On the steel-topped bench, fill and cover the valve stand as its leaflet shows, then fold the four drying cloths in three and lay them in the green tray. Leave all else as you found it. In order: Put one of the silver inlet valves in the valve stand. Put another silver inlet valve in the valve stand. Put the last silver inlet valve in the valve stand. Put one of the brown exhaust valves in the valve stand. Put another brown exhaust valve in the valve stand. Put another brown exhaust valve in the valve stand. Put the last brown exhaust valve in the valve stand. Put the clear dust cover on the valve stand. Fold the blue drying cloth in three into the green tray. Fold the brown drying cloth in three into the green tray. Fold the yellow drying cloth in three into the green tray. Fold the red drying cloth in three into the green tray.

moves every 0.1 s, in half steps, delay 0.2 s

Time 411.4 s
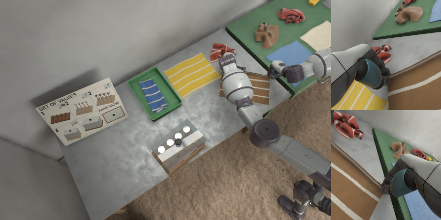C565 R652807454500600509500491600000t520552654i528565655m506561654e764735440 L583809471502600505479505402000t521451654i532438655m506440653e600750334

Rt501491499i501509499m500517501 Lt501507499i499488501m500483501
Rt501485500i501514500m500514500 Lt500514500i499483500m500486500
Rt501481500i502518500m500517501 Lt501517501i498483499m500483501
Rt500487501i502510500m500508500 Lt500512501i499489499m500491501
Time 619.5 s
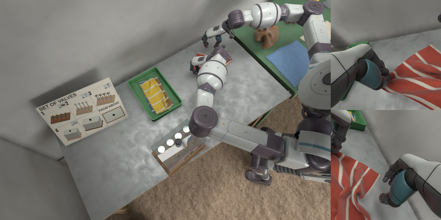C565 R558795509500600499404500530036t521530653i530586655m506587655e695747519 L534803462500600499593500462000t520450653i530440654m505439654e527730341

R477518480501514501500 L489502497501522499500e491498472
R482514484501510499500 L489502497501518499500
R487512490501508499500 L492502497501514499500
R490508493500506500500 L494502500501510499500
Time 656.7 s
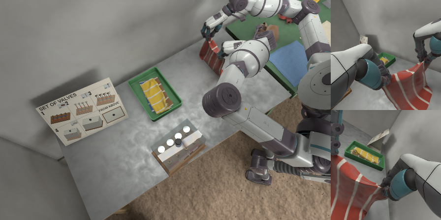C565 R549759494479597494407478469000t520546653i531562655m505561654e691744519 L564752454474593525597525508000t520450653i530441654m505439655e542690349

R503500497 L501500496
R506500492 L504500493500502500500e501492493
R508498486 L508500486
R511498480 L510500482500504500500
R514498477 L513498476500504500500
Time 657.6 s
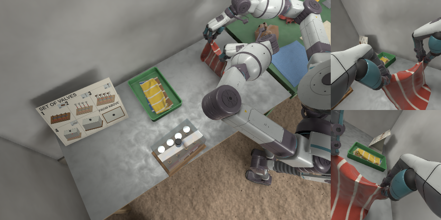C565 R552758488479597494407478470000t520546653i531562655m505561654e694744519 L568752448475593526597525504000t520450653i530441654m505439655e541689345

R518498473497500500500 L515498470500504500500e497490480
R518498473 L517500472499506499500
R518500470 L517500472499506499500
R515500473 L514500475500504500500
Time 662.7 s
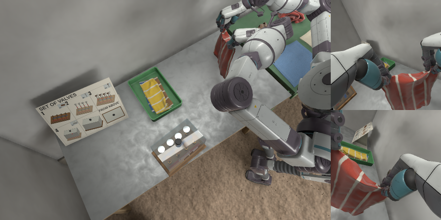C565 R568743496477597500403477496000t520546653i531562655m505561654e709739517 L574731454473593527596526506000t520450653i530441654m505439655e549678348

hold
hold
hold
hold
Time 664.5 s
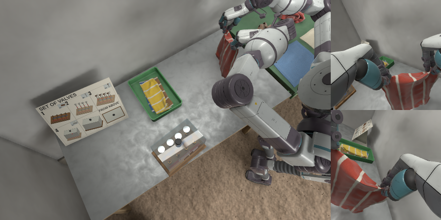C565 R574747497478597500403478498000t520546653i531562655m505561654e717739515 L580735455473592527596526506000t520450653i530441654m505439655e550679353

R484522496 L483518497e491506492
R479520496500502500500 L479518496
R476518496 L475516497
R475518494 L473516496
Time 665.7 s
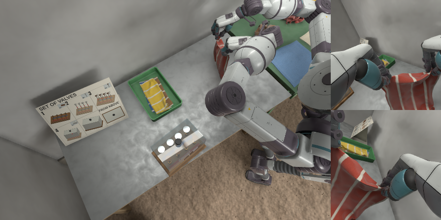C565 R562758494478598499402478498000t520546653i531562655m505561654e706742518 L567744453474593526597525506000t520450653i530441654m505439655e543685347

R476514496 L475518494
R476516496 L472518494499500499500
R477514497 L472518494
R479512496e483498503 L475516494
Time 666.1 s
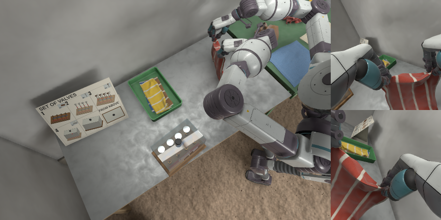C565 R557761494478598499402478497000t520546653i531562655m505561654e701743518 L562748452473593525596526505000t520450653i530441654m505439655e541687344

R480510494 L479514496
R483508497501498501500 L482510496499498501500
R487508499 L486508497
R492506500 L490506499
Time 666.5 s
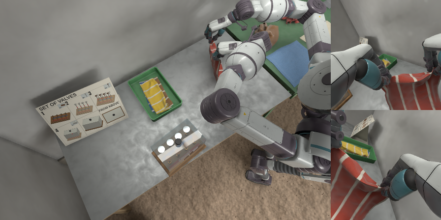C565 R552763493478598499402478498000t520546653i531562655m505561654e697743519 L557751450474593525597525505000t520450653i530441654m505439655e539689342

R496504499
hold
hold
hold
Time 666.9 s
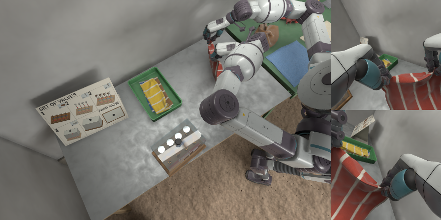C565 R551764493478598500403478497000t520546653i531562655m505561654e696744519 L555752450473593524596526506000t520450653i530441654m505439655e539690341

hold
hold
hold
hold
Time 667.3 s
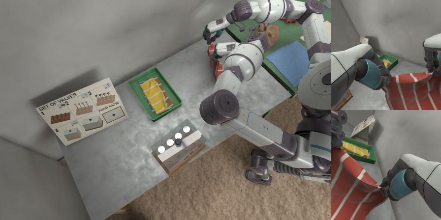C565 R551764493478597500403478497000t520546653i531562655m505561654e697744519 L555752450473593524596526506000t520450653i530441654m505439655e539690341

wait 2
R500500500499500499500 L499502499
R497504500 L494506500
R492508500 L487512499499502499500e497502494
R484514499 L482518499e493506490
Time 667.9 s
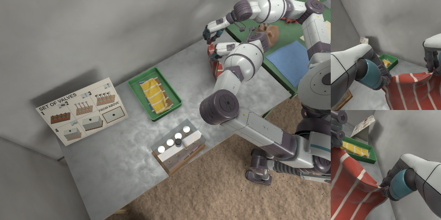C565 R551764493478598499402478497000t520546653i531562655m505561654e696744519 L555752450473593524596526506000t520450653i530441654m505439655e538690341

R482518499 L476522496497502500500e491508489
R477526497499498501500 L469530494497502500500e487516487
R475530497 L462534496497504500500e486518483
R472532497 L460538497497504500500
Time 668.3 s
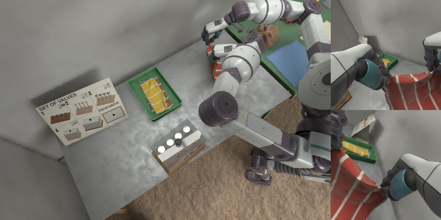C565 R548767492478598499402478497000t520546653i531562655m505561654e693745519 L551756449474594523597526504000t520450653i530441654m505439655e537692339

R469530497 L459538496496504499500
R470530499500498500500 L460538494
R470530496 L460538494496502499500
R470532496501498499500 L462536496497504500500e489518486
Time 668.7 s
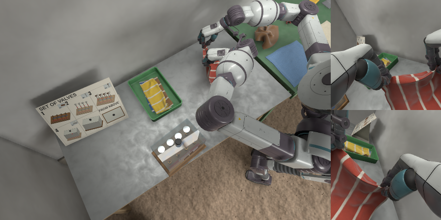C565 R542773492478598498403478496000t520546653i531562655m505561654e688747519 L543764448475595521597525501000t520450653i530441654m505439655e533697336

R472530497 L460538497497504500500e489518486
R472530497 L462538496499504499500e489520486
R470530496500500500500 L460540494496502499500
R469532497 L460538494496502499500
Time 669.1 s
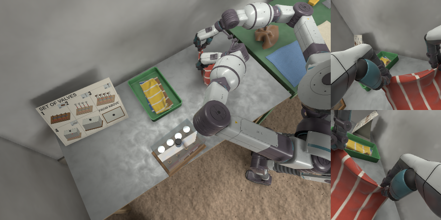C565 R536779491479598498402479494000t520546653i531562655m505561654e682750519 L535771448476595519597525498000t520450653i530441654m505439655e531701333

R469532497501500499500 L459538496496502499500
R469530497500500497500 L460538497497502497500
R469528494 L462538496496504499500e491518489
R470528496500500497500 L462538496496504499500e491518489
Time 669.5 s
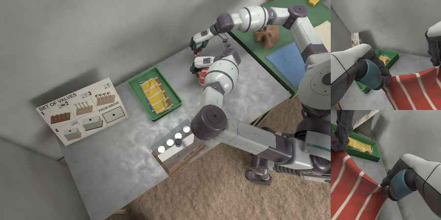C565 R530786491480598498402480494000t520546653i531562655m505561654e676752519 L527779447478596516597523496000t520450653i530441654m505439655e529706331

R472530497 L462538496496502499500e493518493
R469528497501500499500 L463538497497502497500e491522492
R469532497501500499500 L462540496494502497500e491522492
R467530496500500497500 L462540496494504497500e491524492
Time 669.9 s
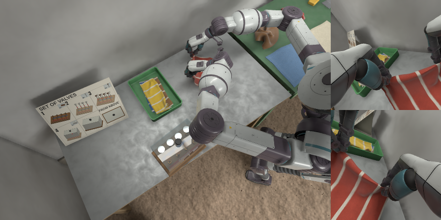C565 R524791490482598498402482494000t520546653i531562655m505561654e669755518 L520787446480597513597521494000t520450653i530441654m505439655e527710329

R469530494500500497500 L462542496494502497500e493520493
R470528496500500497500e465504493 L463540497496502499500e497520497
R469528497501500496500 L465540499496502499500e494520497
R473526499 L469538497494504497500e494522497
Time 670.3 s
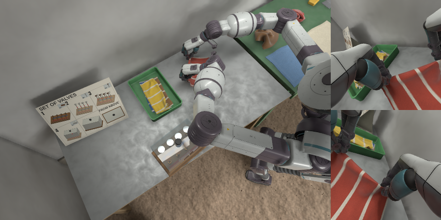C565 R518797489484599498402484494000t520546653i531562655m505561654e662757517 L512795445482598510598519491000t520450653i530441654m505439655e526714328

R476526496500500497500 L472536497496504496500e494522497
R482524499500500497500 L476532499497502497500e494520497
R484518499501500496500 L482526499497502497500e496512499
R489520497 L489528497
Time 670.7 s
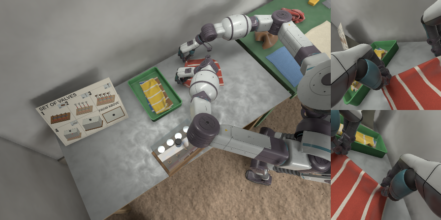C565 R512803488486599498401486494000t520546653i531562655m505561654e656758515 L506803444485599507598516488000t520450653i530441654m505439655e525718328

R490514499 L490520499500502497500
R494510500501500499500 L492516500500500497500
R496506499500500497500 L494510500499500499500
R497502500 L499506501
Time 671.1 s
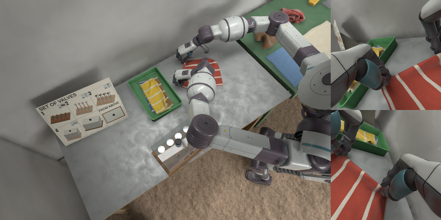C565 R510806488488599499401488494000t520546653i531562655m505561654e654759514 L503808444487599506598514487000t520450653i530441654m505439655e524721328

hold
hold
hold
R500498500t504528489i498483492m502492495 L500498500t504475490i498515493m501507495
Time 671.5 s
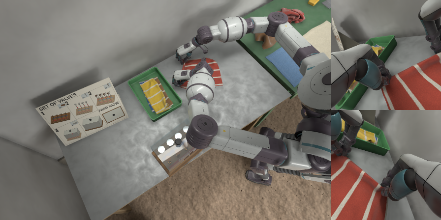C565 R510807488490599499401490494000t520546653i531562655m505561654e653759514 L503809444487599505598514487000t520450653i530441654m505439655e524721328

R500494500t503515494i499498498m501502498 L500494500t503489495i499502498m501498498
R500490500t502499499i499510500m501512500 L500492500t502505500i499488501m500487500
R500490500t501492500i499515501m500513500 L500490500t501512501i496481502m500487500
R500492500t501490501i499515501m500514501 L500492500t501515502i498486501m500486501
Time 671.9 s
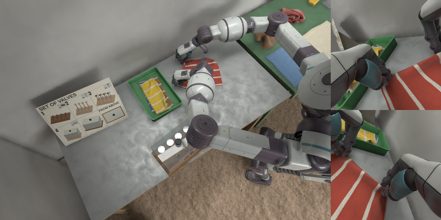C565 R510806488490599499401489494000t520548652i530566655m506566654e653759514 L503808444487599505598514487000t520448652i532438654m506435654e524721328

R500494500t500497501i500504500m500502501 L500492500t501504501i499497500m500499500
R503490500t500499500i500500499m500501500 L504490499t500501500i499499500m501500500
R506484500t500497500i500501499m500502500 L508482500t500502500i500496500m500498500
R511476500t500492500i500506500m500507500 L518472501500500497500t500507500i500491500m500493500e506478503
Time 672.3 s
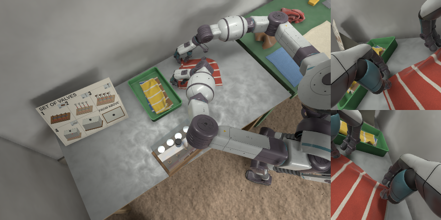C565 R510804488490599499401489494014t521541653i530576655m506575655e653758514 L503806444487599505598514487012t521459653i530427655m506426654e524720328

R516470501500498497500t500499500i500501500m500501500 L525466503499498496500t500501500i500498500m500499500
R523470503t500498500i500502500m500502500 L534468503499496496500t500502500i500498500m500498500
R524470504500498497500 L540476506499496496500t500501500i500499500m500499500
R531480503500496497500t500494500i500505500m500506500e524482507 L544486504497496494500t500506500i500494500m500494500
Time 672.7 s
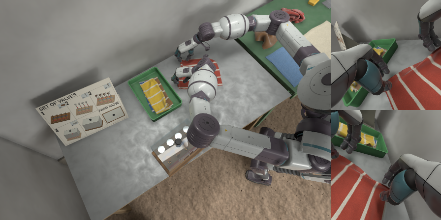C565 R513799488490600499401490493021t521537653i530579655m506579655e655757515 L508800444489599504599512488020t521462653i530422655m506422654e525716328

R534486503501496496500t500499500i500501500m500501500 L547494504t500509500i500492500m500492500
R537494506501496496500t500496500i500503500m500503500 L545498503497498494500i500492500m500492500
R537500506t500495500i500505500m500505500 L545504503497498494500i500495500m500495500e506494517
R537502506499496496500t500494500i500506500m500506500 L545506503497496494500
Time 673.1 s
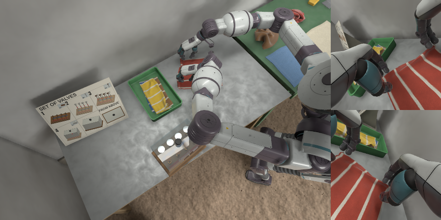C565 R520796489493600499401493490027t521534653i530582655m506582655e660754517 L517799445492600503599508490035t521470653i530414655m506414654e526715331

R538504507500496494500 L547508501
R538508507i500502500 L547510501499498496500
R537510506500496497500 L545510500499498496500
R535512507500496497500 L545510500499496496500e506500520
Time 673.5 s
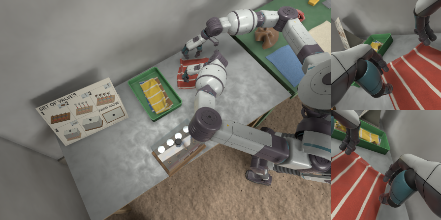C565 R527797490495600499401495488039t521528653i530587655m506588655e667753518 L527800445495600502600506492039t521472653i530412655m506412654e527715335

R534512506500496497500 L547510501
R535512507501498496500 L547510501499498496500
R535514507 L547512501497498494500
R534512506500498497500 L545510500
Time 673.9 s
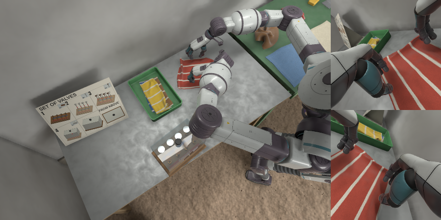C565 R535799492497600500401497486039t521528653i530588655m506588655e673753518 L536802445497600501600503494039t521472653i530412655m506412654e528716338

R534512508499496496500 L545512500497498497500e507500521
R531512506 L540510500497498497500
R525510506500498497500 L533508501497498497500
R518506501 L524504501500498497500
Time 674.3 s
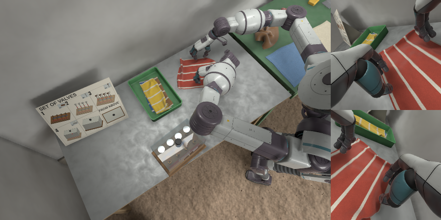C565 R541802493499600500401499484039t521528653i530588655m506588655e679753519 L545804445499600500600501495039t521472653i530412655m506412654e529716342

R513504501 L518506499
R507502501
hold
hold
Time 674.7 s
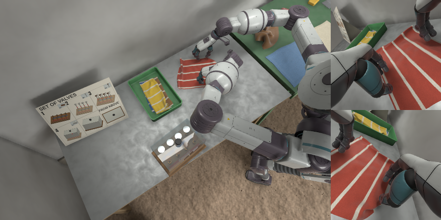C565 R544803494500600500401500484039t521528653i530588655m506588655e682753519 L549805445500600500600500496039t521472653i530412655m506412654e530718344

R499510499 L500508500
R499518496 L499516499
R500522494 L497522497
R499520496 L497520497
R500516497 L499516499
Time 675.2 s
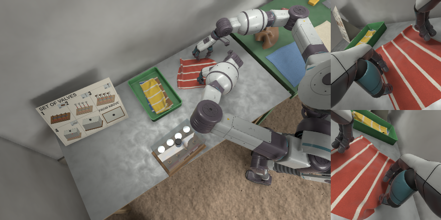C565 R544805493500600500401500484039t521528653i530588655m506588655e681754519 L549807445500600500600500496039t521472653i530412655m506412654e529719344

R500512500 L500512500
R500506500
hold
R500500500500498500500 L500500500
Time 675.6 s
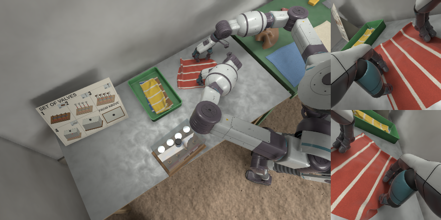C565 R544808493500600500401500484039t521528653i530588655m506588655e681755519 L548810445500600500600500496039t521472653i530412655m506412654e529721344

Re501492501
R500500500 Le501496501
hold
hold
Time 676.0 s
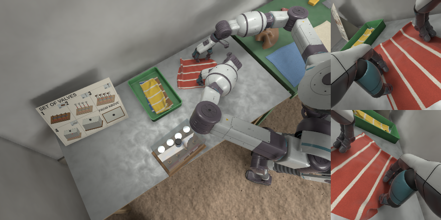C565 R544808493500600500401500483039t521528653i530588655m506588655e681754519 L549810445500600500600500496039t521472653i530412655m506412654e529721344

hold
R500502500 L500502500
R500504500 L500504500
R500508500 L500506500
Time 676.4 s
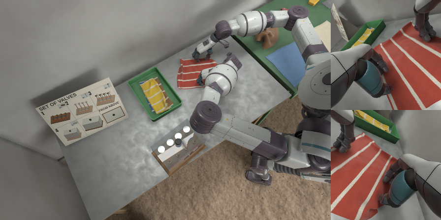C565 R544808493500600500401500483039t521528653i530588655m506588655e681754519 L549810445500600500600500496039t521472653i530412655m506412654e529720345

R500508500 L500508500
R500508500 L500508500
R500508500 L500506500
R500510500 L500508500
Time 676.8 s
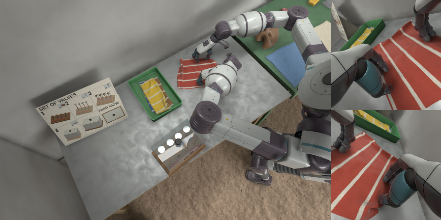C565 R544809493500600500401500483039t521528653i530588655m506588655e681754519 L549811445500600500600500496039t521472653i530412655m506412654e529721345

R501510501
Rm500501500 L500506500
L500506500499500499500t500501500
Rt501499500
R500510500
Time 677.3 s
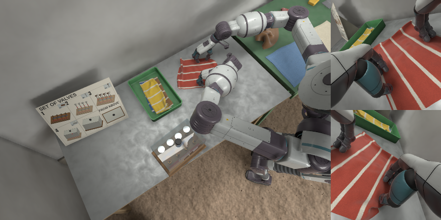C565 R544809493499600500401499483039t521529653i530588655m506588654e681754519 L549811445500600500600500496039t521472653i530412655m506412654e529721345

hold
Ri500501500 Lm500500501
L500506500500500500500i500501500
hold
Rt501498501m501501501 L500508500499500501500
R500508500 L499508501
L499508501500500500500
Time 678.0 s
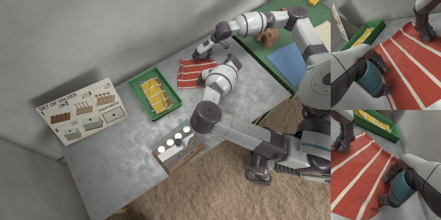C565 R544810492499600500401499483039t521528653i530588654m506588654e681755519 L549811445499600500600501496039t521472653i530413655m506413655e529721345

Lt500501501i500499500m500499500
hold
hold
Rt500504500i500497500m499497500 Lt500497500i500504500m500504500
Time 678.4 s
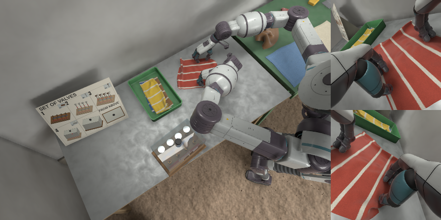C565 R544809492500600500401500483040t521528654i530588654m506588654e681754519 L549811445499600500600500496039t521472654i530412655m506412655e529721345

Rt500506500i500496500m499495500 L499506501t500494500i500505500m500505500
Ri500495500 Li500505500m500505500
Rt500506500i500495500m500495500 L499508501t500494500i500505500m500505500
Rt500506500i500495500m500495500 Lt500495500i500505500m500505500
Ri500495500m500495500 Lt501495500i500506500m500505500
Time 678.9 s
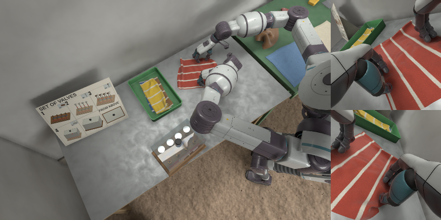C565 R544809492500600500401500483031t521532654i530584654m506583654e681754519 L549811445500600500600500496030t521467654i530417655m506417654e529722345

Rt501506499i500495500m500495500 L497506500t501495500i500506500m500505500
Rt501506499i500495500m500495500 Lt501494500i500506500m500505500
Rt501506500i500495500m500495500 L497508500t500494500i500506500m500505500
Rt500504500i500495500m500495500 Lt500494500i500506500m500505500
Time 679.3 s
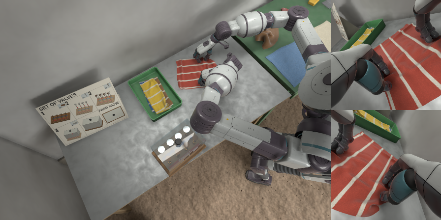C565 R544809492500600500401500483020t521537653i530578655m506577654e681754519 L549811445500600500600500496018t521462654i530424655m506423655e529722345

Rt500503500i500496500m500495500 Lt500494500i500506500m500505500
Rt500505500i500495500m500495500 L499506501t500494500i500506500m500505500
R499510501i500495500m500495500 Lt500494500i500506500m500505500
Rt500505500i500495500m500495500 Lt500494500i500507500m500505500
